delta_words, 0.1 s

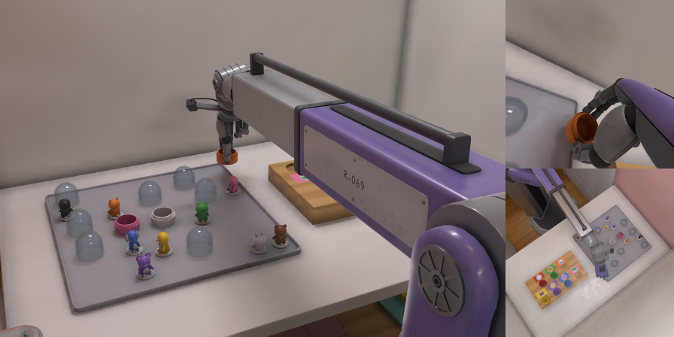R -59 528 1187, 0 100 0, -6 0 100, 42, tips 15 16 122, 24 72 123, 7 73 123, -8 28 68, -16 30 59. Base. Camera 605, 0 43 90, 100 0 0

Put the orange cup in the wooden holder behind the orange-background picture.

R right 54 up 4 near 19 tipaway 0 close 15t501519496i499491499m500489497r500500498l500501500 B500500500
